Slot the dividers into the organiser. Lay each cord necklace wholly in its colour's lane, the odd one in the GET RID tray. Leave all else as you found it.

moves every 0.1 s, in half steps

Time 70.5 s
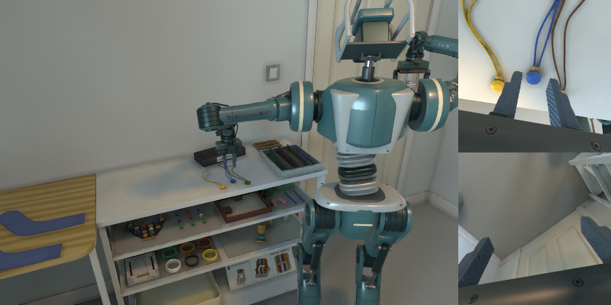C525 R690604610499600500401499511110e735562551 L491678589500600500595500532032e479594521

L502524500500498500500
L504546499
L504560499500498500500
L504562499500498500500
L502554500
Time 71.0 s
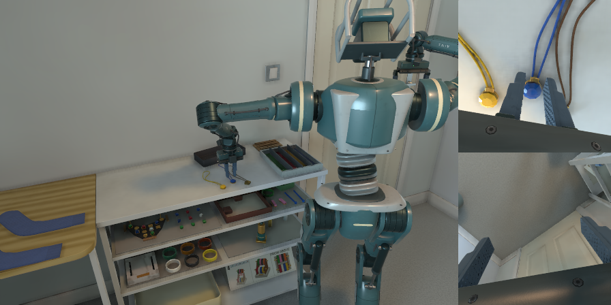C525 R690604610499600500401499511110e735562551 L492691588500600500594500533024e477594528

L502540500
L500522500
L500508500
hold
L500504500500500500476
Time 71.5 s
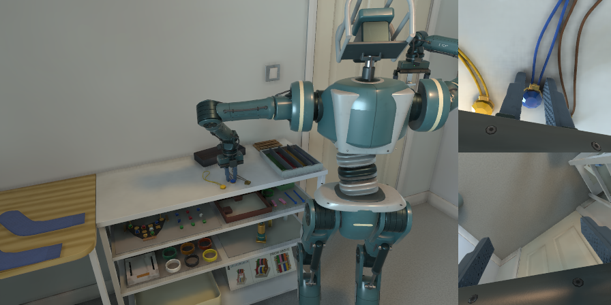C525 R690604610499600500401499511110e735562551 L491695588499600500594501534023e477594532

hold
hold
hold
hold
hold
L501498506
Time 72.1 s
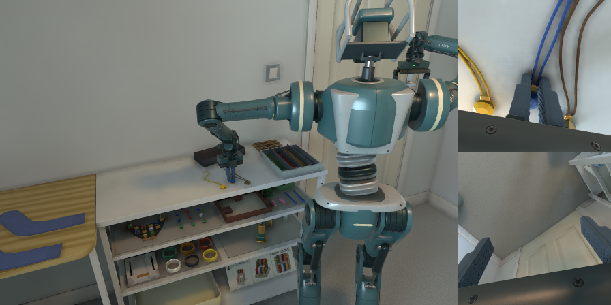C525 R690605610499600500401499511110e735562551 L491695588499600500594501534011e477594532

L498492512e501504496
L493480521e501506496
L490468529
L486456540
L485446548
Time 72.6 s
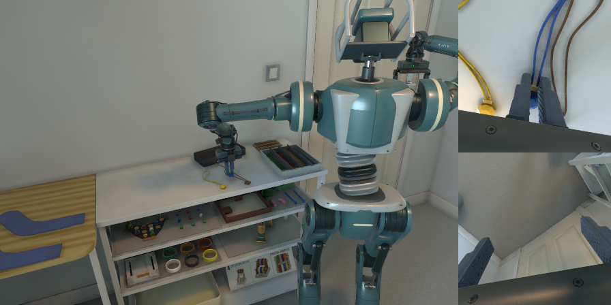C525 R690604610499600500401499511110e735562551 L489689594500600500594500534011e477595532

L480434560
L476426567
L476420573
L475418575
L476416573
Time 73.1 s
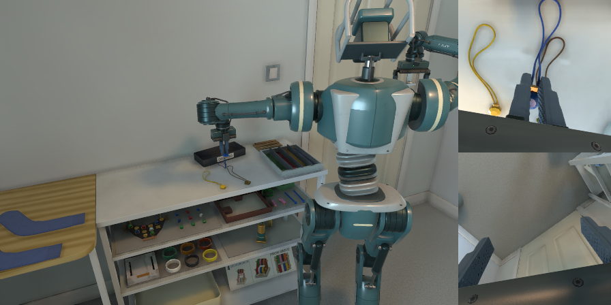C525 R690604610499600500401499511110e735562551 L484670612500600500594500534011e477595540

L476416571
L481414564
L488414555
L502420547
L519428541500502502500
